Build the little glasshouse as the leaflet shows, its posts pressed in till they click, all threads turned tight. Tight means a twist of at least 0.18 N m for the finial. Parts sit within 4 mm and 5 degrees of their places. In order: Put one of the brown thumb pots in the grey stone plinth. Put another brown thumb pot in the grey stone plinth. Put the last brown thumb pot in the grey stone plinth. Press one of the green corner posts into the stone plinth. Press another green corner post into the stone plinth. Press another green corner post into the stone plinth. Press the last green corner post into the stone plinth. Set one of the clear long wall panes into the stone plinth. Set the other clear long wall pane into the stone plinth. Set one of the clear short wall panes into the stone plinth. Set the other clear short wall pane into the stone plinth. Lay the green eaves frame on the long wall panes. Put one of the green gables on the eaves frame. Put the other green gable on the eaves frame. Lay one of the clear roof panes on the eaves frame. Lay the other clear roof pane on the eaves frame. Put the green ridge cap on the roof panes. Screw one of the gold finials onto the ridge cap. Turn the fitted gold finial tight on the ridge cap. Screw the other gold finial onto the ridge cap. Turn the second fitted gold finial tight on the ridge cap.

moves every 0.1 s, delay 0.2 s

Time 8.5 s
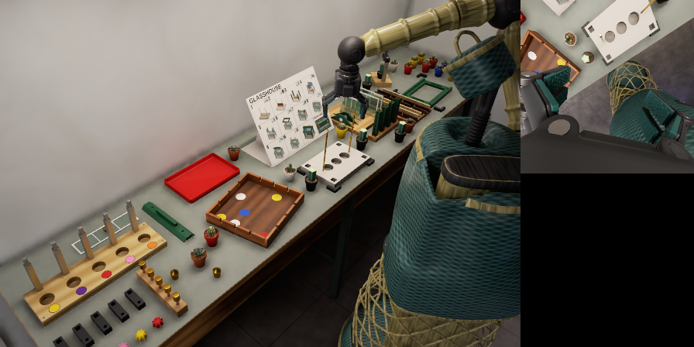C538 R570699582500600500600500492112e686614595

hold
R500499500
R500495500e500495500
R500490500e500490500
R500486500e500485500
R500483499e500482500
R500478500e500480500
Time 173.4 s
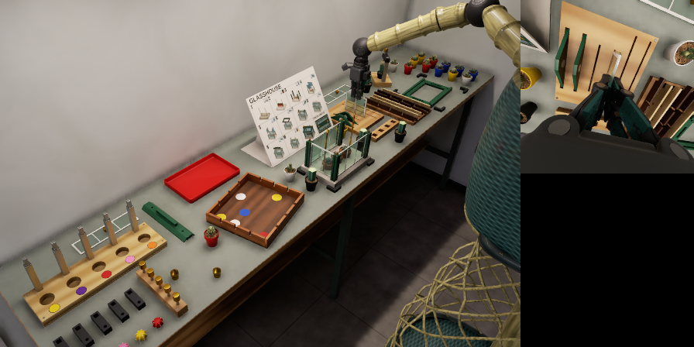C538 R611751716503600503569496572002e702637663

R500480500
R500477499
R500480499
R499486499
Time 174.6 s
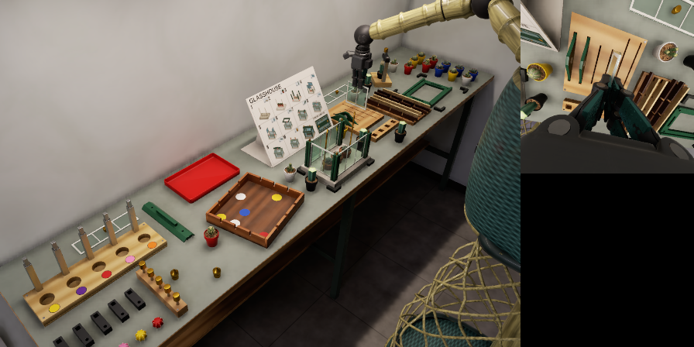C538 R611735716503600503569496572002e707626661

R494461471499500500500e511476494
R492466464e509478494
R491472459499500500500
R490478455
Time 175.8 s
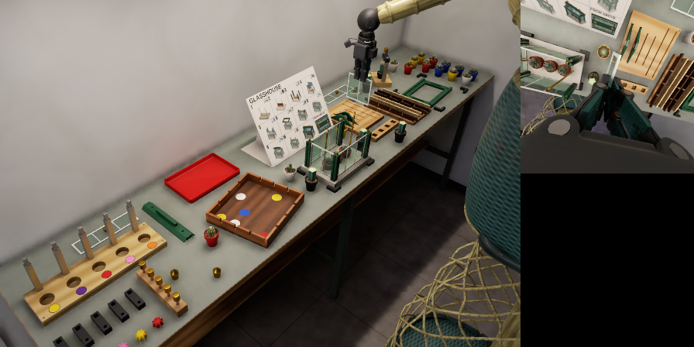C538 R601705665501600502570498572002e711603653

R490500452e486491494
R491503459499500500500
R493508468
R496512481
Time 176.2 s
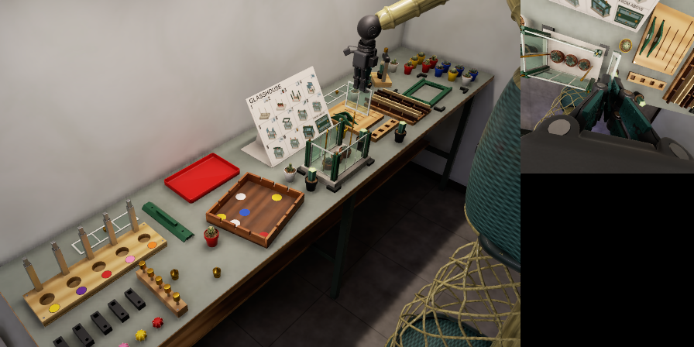C538 R596705644500600502570499572002e705598650

R498514492
R500510498
hold
hold
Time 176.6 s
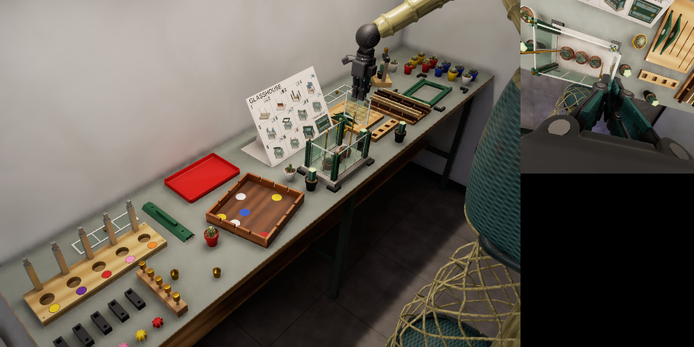C538 R595710637500600501570499572002e701598650

hold
R500505500e501506503
R501512500
R501514500499500500500
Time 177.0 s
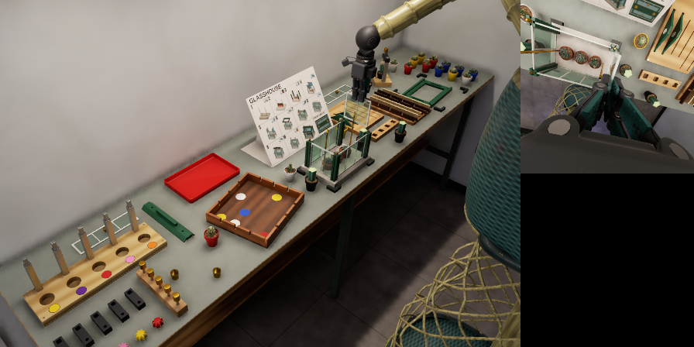C538 R595710637500600501570499572002e701598650

R500511500
R500506499
hold
hold
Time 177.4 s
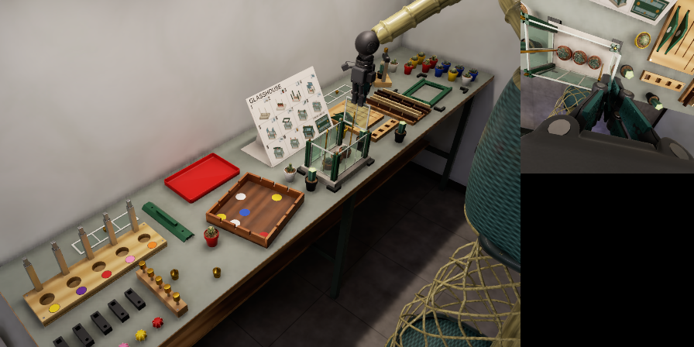C538 R595716637500600500570500572002e700602651

hold
R500510500
R500521500
R499532500e490515505
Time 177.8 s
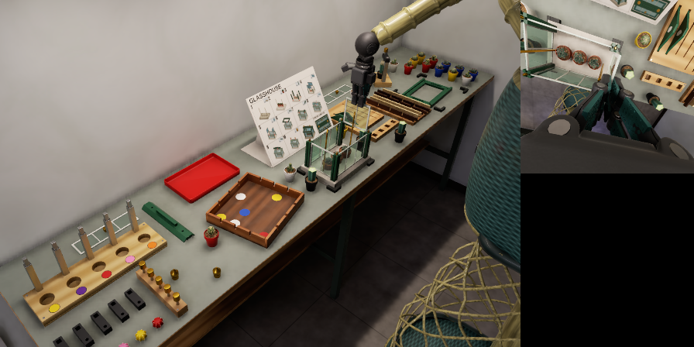C538 R595716637500600500570500572002e699602651

R500539500e488520506
R500542500e488520506
R500539500e487520505
R500531500
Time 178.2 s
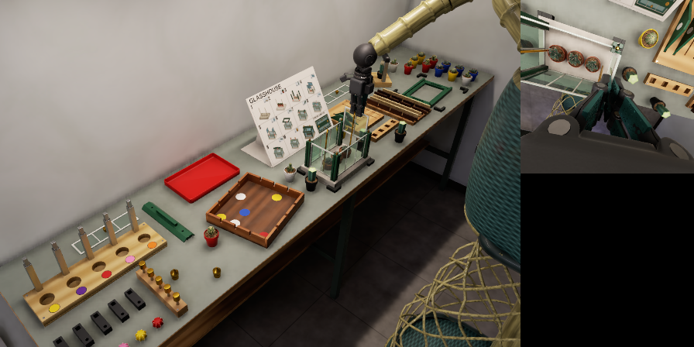C538 R595732637501600500570500572002e694610654

R500522500
R500512500
R500506499500500500511
hold
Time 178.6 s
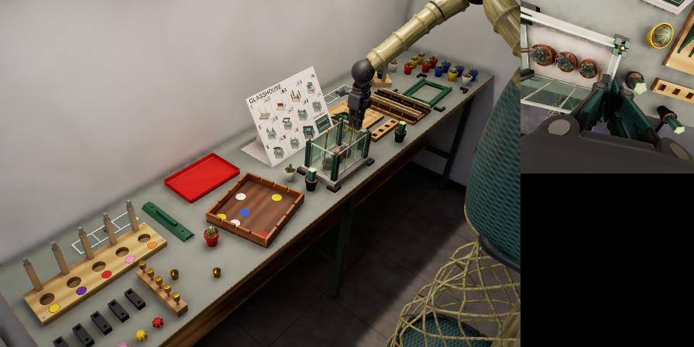C538 R595744637500600500570500572002e690615655

hold
hold
hold
R500500500
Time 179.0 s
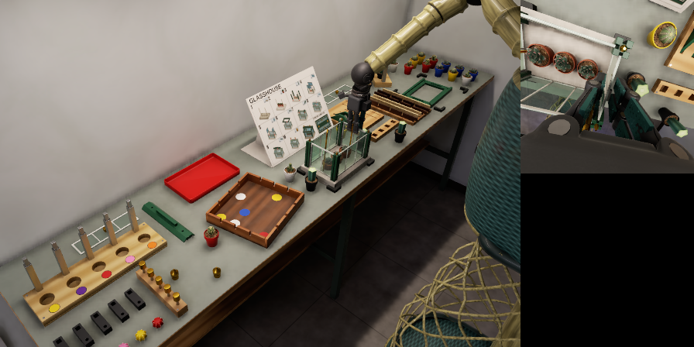C538 R595745637500600500570500572017e690615655

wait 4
R500490499
R500479499e509490499
R499466499e513485498
R500457501501500500540e516480496
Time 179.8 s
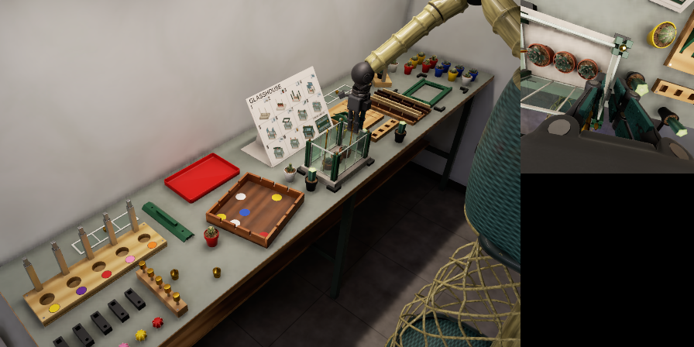C538 R595742637500600500570500572017e691613654

R500452503500501500540e518479495
R501453508500503500540e520480495
R504466524500508500525e520488498
R507483540500513500500e518498502
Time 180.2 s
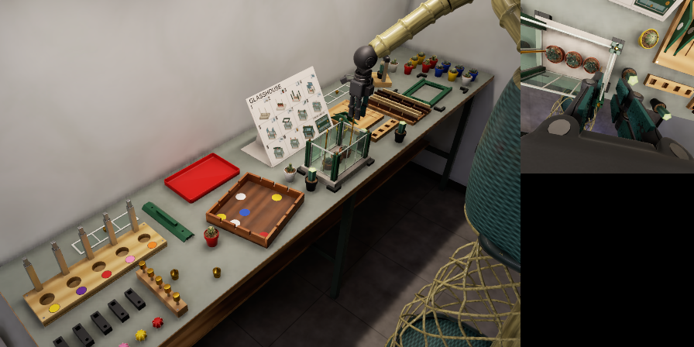C538 R595723638500600500570500571048e700604652

R508499545499515499500e513506505
R507510540500513499500e506510505
R504516525501509500500
R501516511501504500500
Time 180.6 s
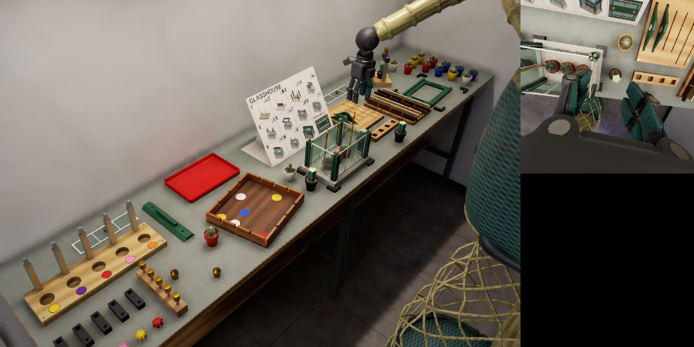C538 R598717652500600500581500559060e705604653

R500509503
R500503500
hold
hold
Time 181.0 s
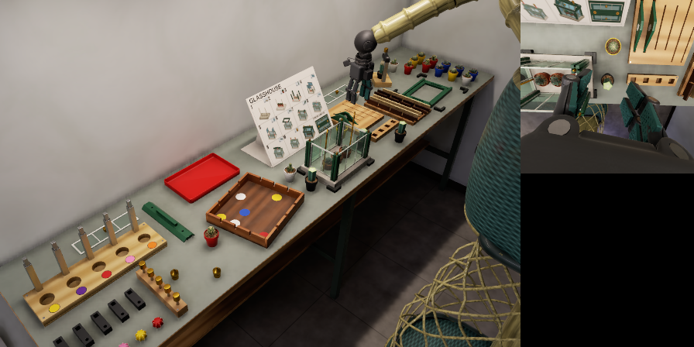C538 R599723659500600500585500552060e704608655

B501500499
B505500492
B513500479
B523499463
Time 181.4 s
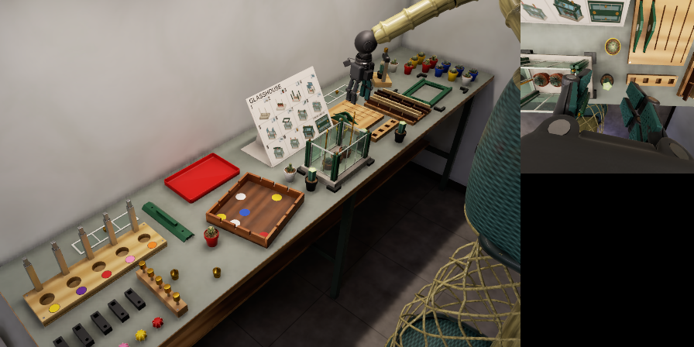C538 R599723660500600501586499552060e705607655

R501502503499501500500 B531499450
R502501503 B537498441
B542497433
R501499499 B544497430
